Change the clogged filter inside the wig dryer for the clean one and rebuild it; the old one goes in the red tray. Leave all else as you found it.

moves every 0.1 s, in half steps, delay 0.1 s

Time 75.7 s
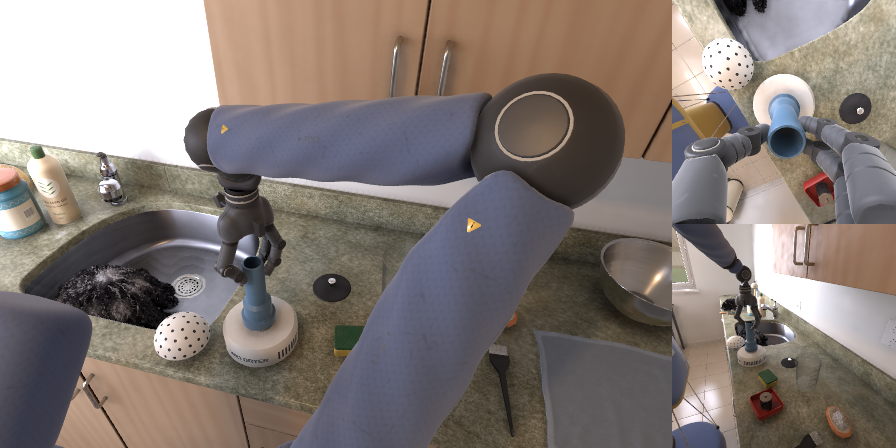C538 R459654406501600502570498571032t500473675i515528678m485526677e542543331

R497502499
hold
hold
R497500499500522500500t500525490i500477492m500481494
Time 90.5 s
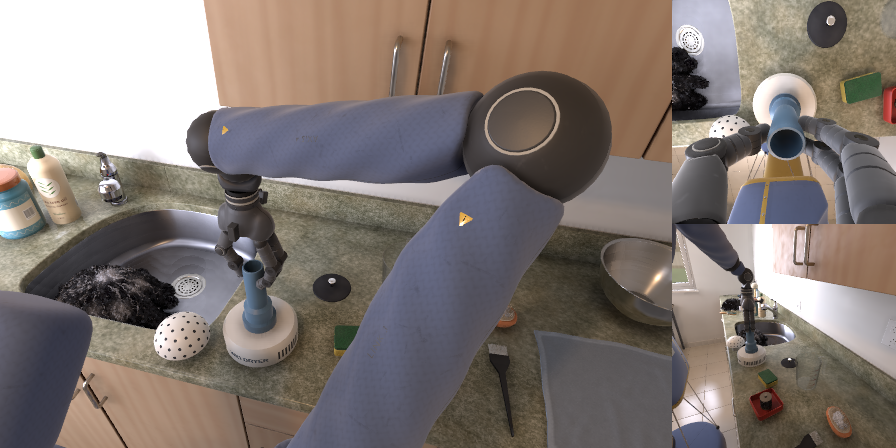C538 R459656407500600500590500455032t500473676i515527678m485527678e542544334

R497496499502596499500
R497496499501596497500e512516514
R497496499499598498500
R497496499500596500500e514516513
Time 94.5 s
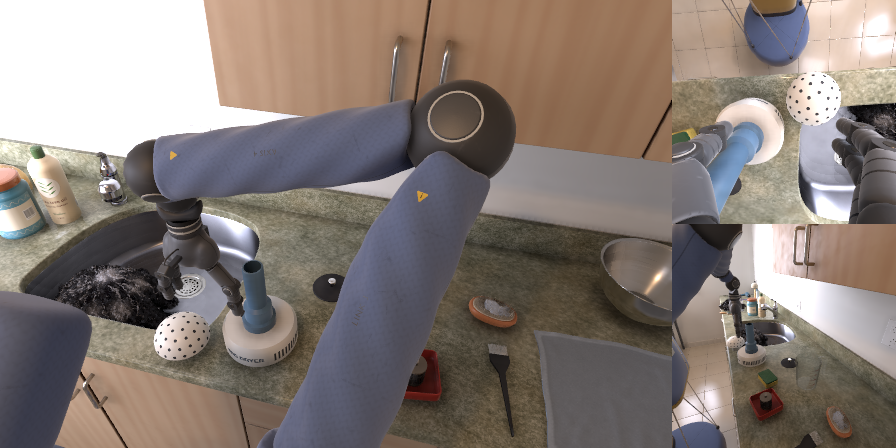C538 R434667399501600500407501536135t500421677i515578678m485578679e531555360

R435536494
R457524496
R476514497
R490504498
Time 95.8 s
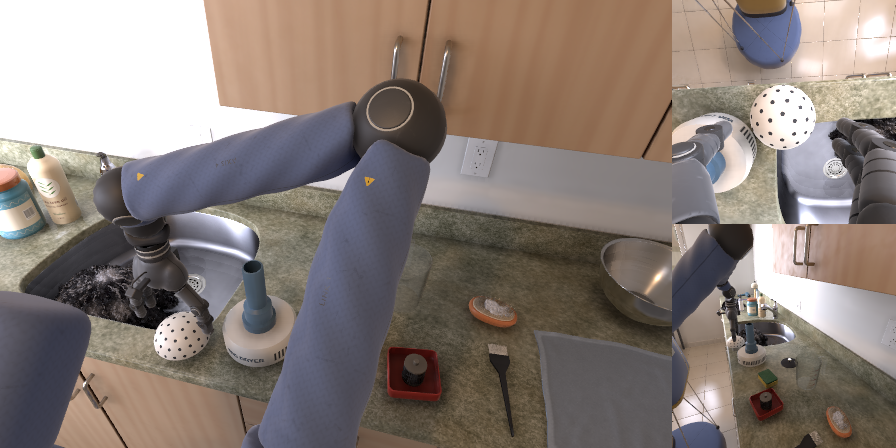C538 R416682398500600500407500536136t500420677i515579678m485578678e519559372

R499558498
R496552497
R496536497
R499522498
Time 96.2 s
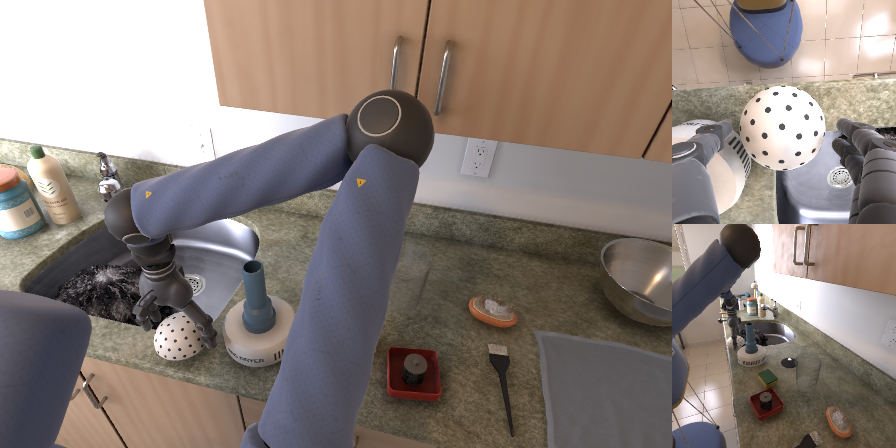C538 R416694398500600499407501536136t500420677i515579678m485578678e517565379

R499508498
hold
hold
hold
R497498499502496499500t500510500i500491500m500493500
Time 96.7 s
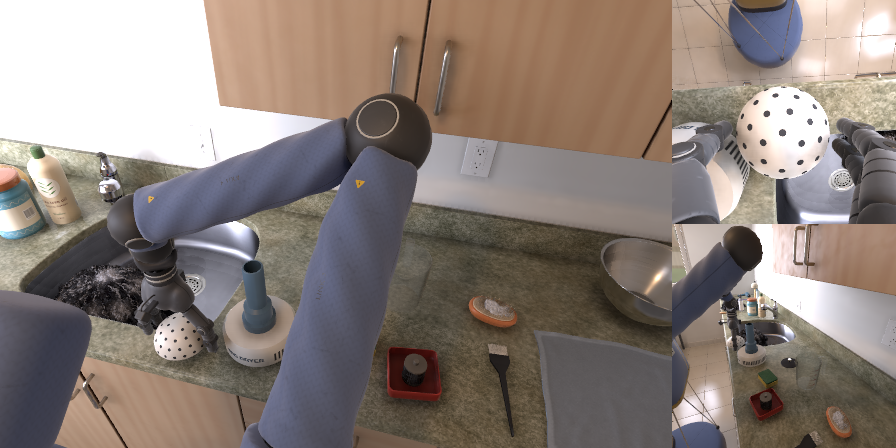C538 R417696398500600500407500536136t500420677i515579678m485578678e517567380

R497500499502492499500t500514500i500488500m500489500
R497500499500494500500i500488500m500489500
Ri500488500m500489500
Rt500491500i500487500m500489500
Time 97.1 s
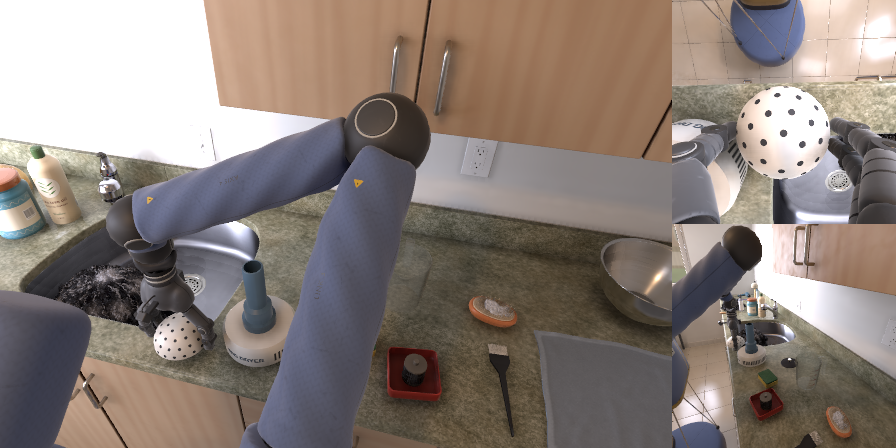C538 R416696398500600500406500533114t500431677i515568678m485569678e517567380

Rt500496501i500498501m500499500
R498498496t500507502i500497501m500499501
Rt500516502i500492501m500493501
Rt500516501i500488500m500490500
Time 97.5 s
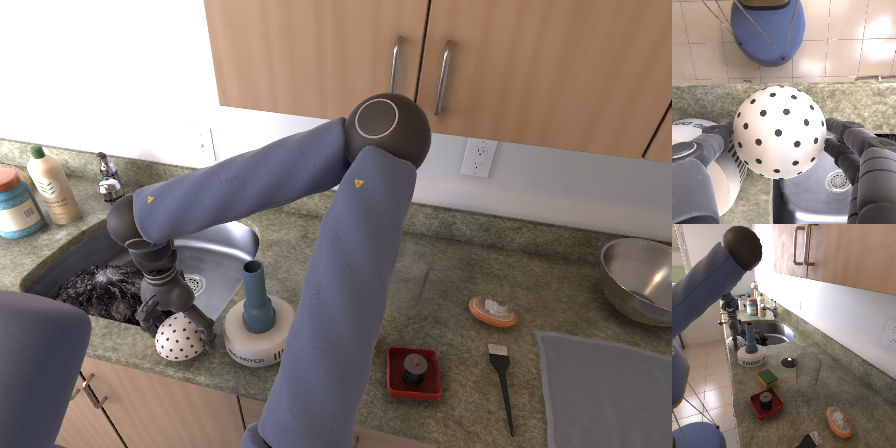C538 R417696398500600500406500533114t500426677i515562678m485563678e517567380

R497496499t500517500i500482499m500484499
R497486499t500518500
R497470499t500520500i500482500m500485500e507484483
R502444499i500484500e512470467
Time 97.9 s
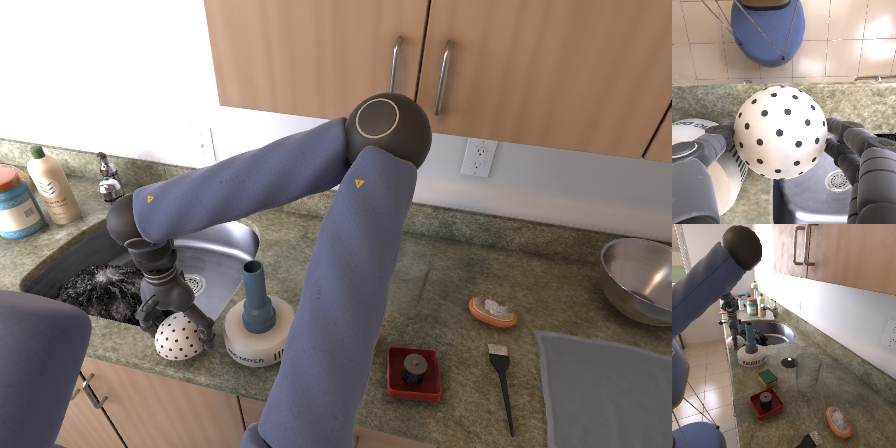C538 R417695398500600500406500533110t500429677i515561678m485561678e517566380

R504418500m500487500e517460455
R513402502499500498500e521456446
R519394506498500496500e520454440
R527392508498502496500e518454436
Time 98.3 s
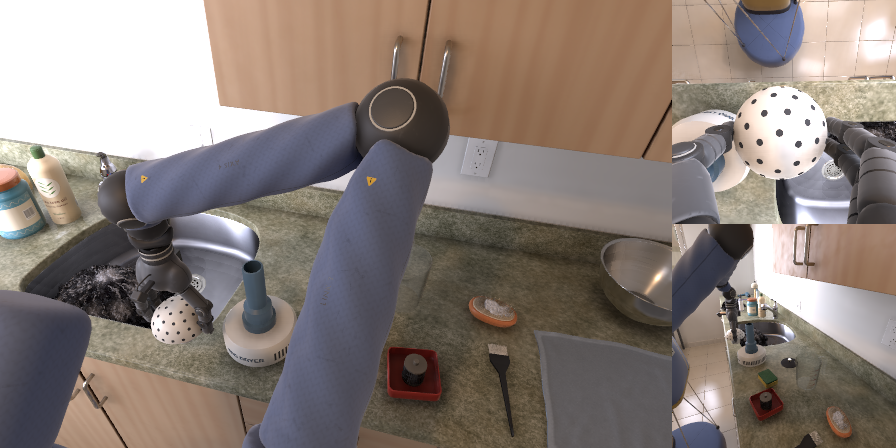C538 R418679398501600500406501533109t500429677i515561678m485562678e520557370

R532394508497502495500e515454435
R540398511499500494500e511456435
R545402512499500494500e508456434
R556406516498502492500e504458435
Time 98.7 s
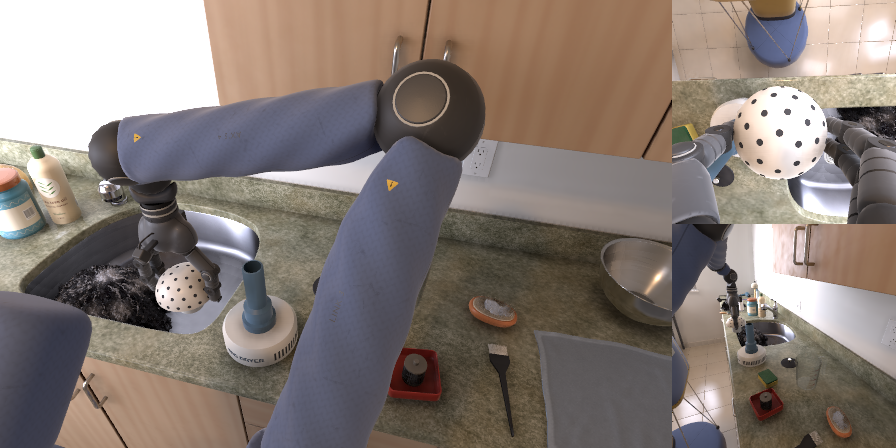C538 R426656400503600499406503533109t500429677i515561678m485562678e524547355

R564414518497502490500e497460436
R572426520497502490500e493464440
R577442520497502490500e489466445
R572466520497502490500e478462442
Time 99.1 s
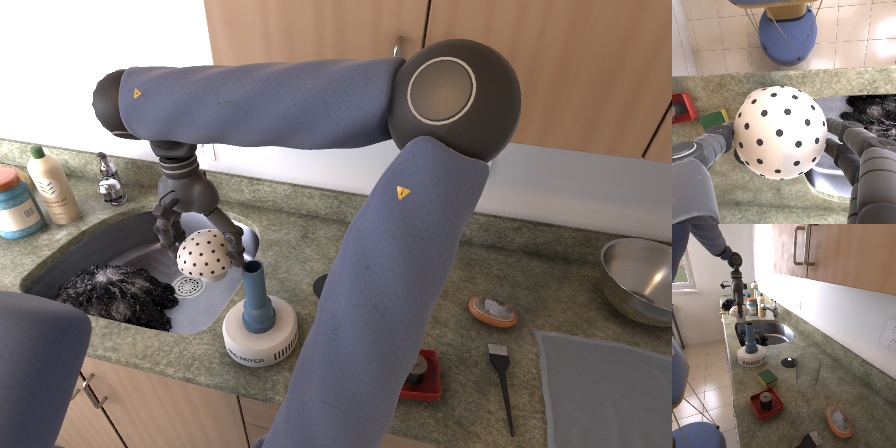C538 R441638404508600497407508535109t500429677i515561678m485562678e525539341

R561486517497502490500e466460441
R542500511e468470458
R523510506502502495500e482484478
R510514502
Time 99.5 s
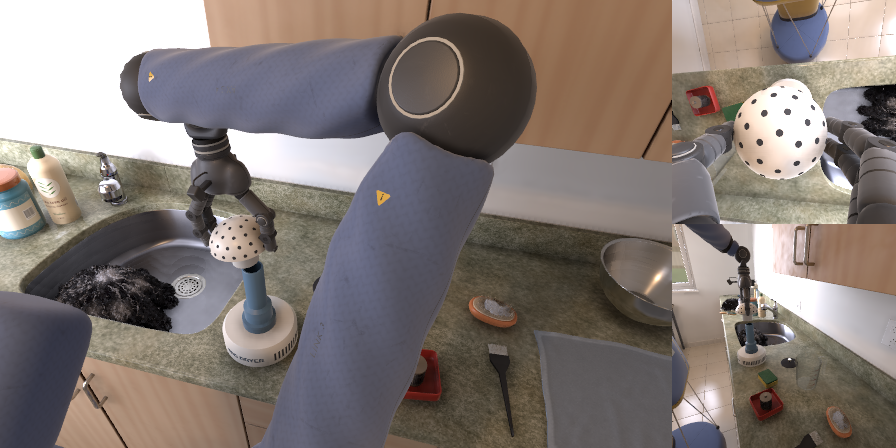C538 R455633408512599494407514535109t500429677i515561678m485562678e520532330

R500510500501500497500
R497504499
R496500497
hold
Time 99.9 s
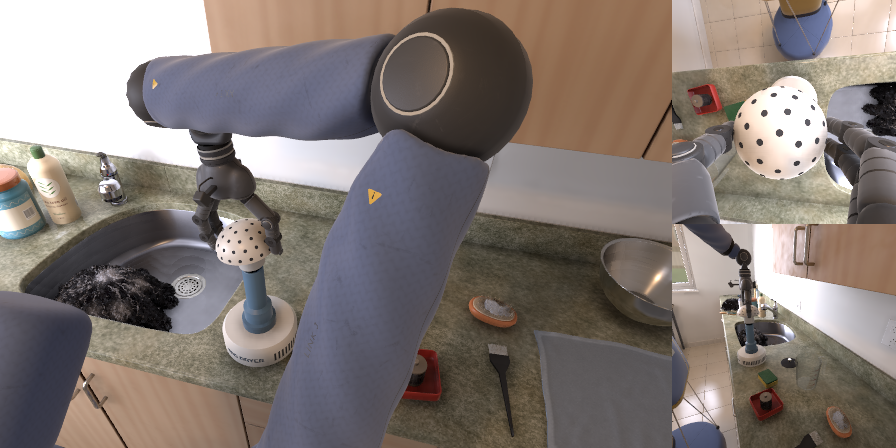C538 R456636408514599495408515536109t500429677i515561678m485562678e519531329

hold
R497498499
R496502500
R495506498
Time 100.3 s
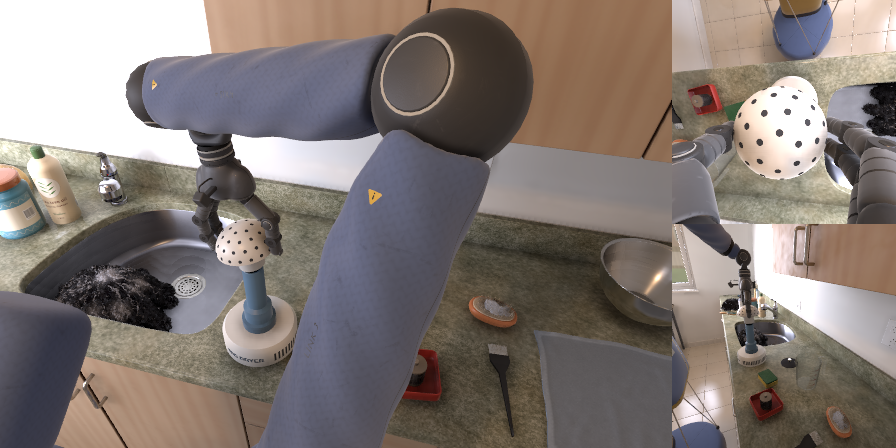C538 R456636408514599495408515536109t500429677i515561678m485562678e519531329

R495508498499500498500
R496506497
R498504496
R503502496
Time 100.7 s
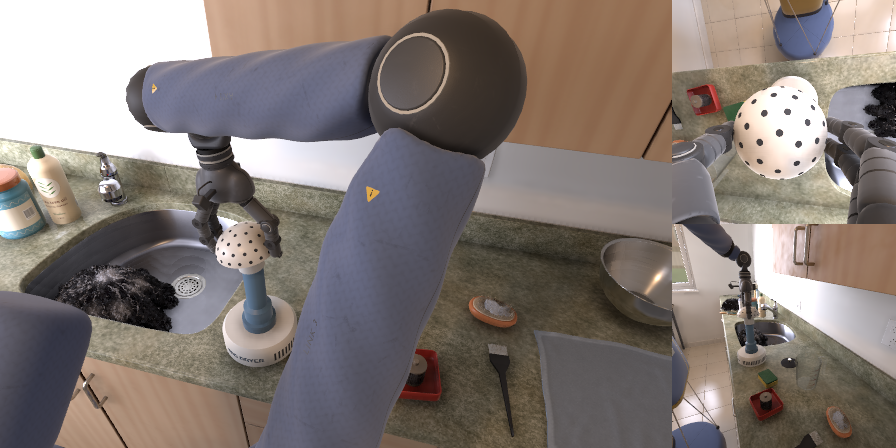C538 R456638408515599494408516536109t500429677i515561678m485562678e519532331

R504504495501500502500
R503506496502500504500
R503506496502498508500
R504508495505498513500
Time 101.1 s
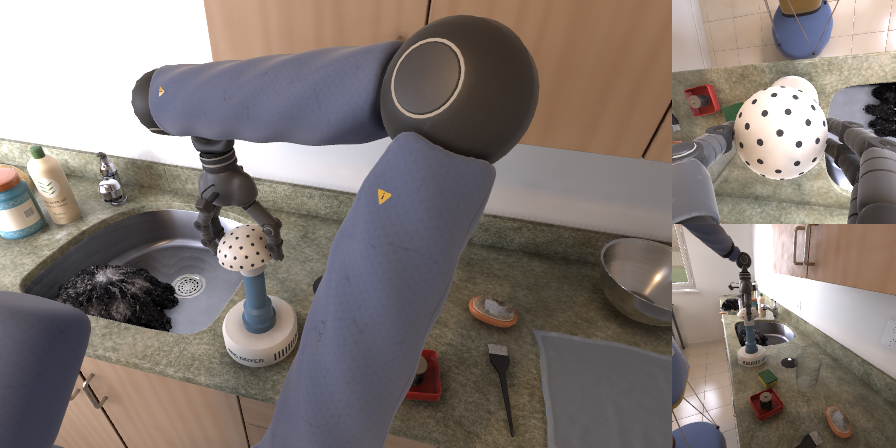C538 R457639408513599495408514536109t500430677i515562678m485562678e523533331

R504508495506500515500
R504508495505500513500
R499506498503500510500e541520496
R496508497503500505500
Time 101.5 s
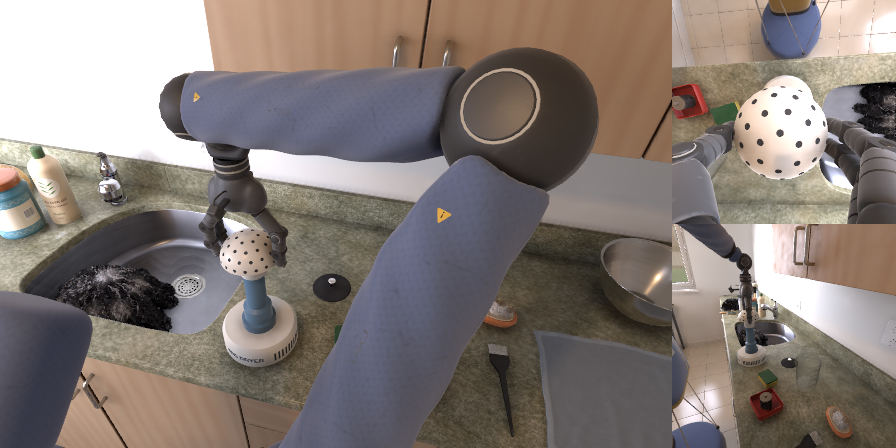C538 R458641407505600498407505536109t500430677i515562678m485562678e536538330

R496510497
R498510496
R499508498
R497508499
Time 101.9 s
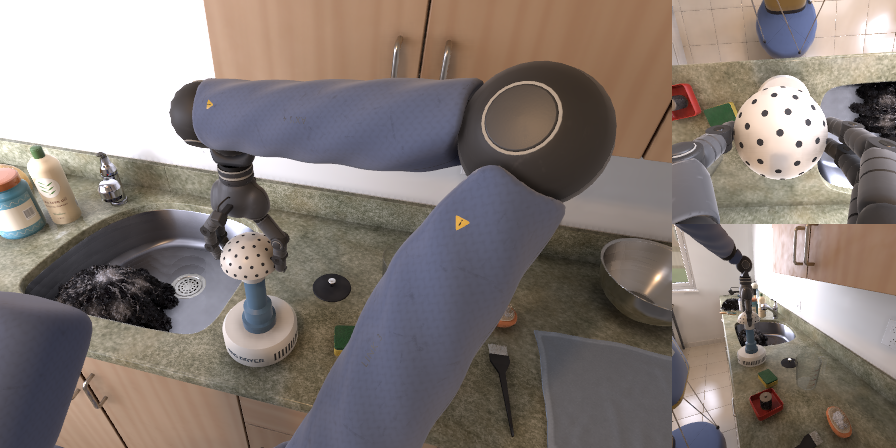C538 R458644407501600500407501536109t500430677i515561678m485562678e539540330

R496506497
R496502497
hold
hold
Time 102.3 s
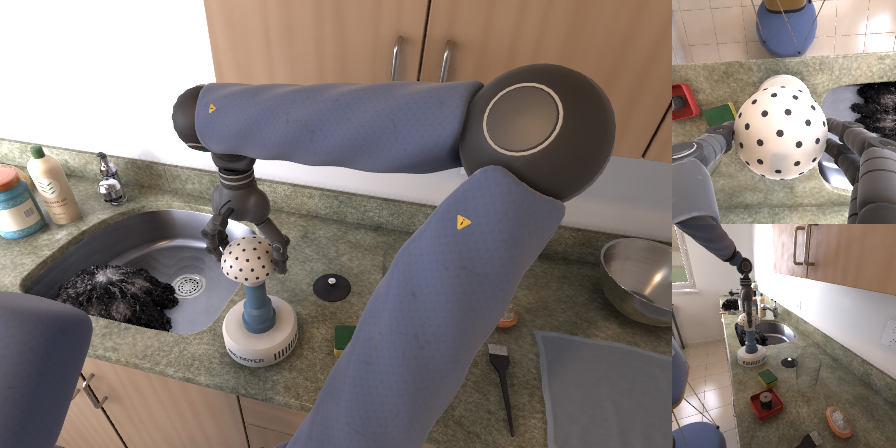C538 R458646407501600500407501536110t500430677i515561678m485562678e540541331

R497500499500504500500t500512501i500490500m500491500
R497500499500508500500t500502500i500498500m500499500
R499500498500506500500t500499500i500501500m500501500
R498498496t500498500i500503500m500503500
